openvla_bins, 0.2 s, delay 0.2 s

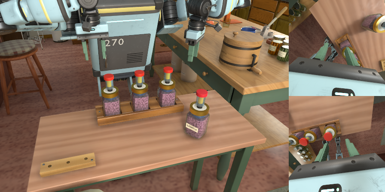R -188 -154 847, 0 85 53, -96 15 -23, 54. L 213 -176 976, -1 84 54, -48 47 -74, 54. Base. Camera 627, 0 -84 -54

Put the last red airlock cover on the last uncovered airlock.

126 127 127 128 128 128 125 128 128 128 128 128 128 125 128 128 128
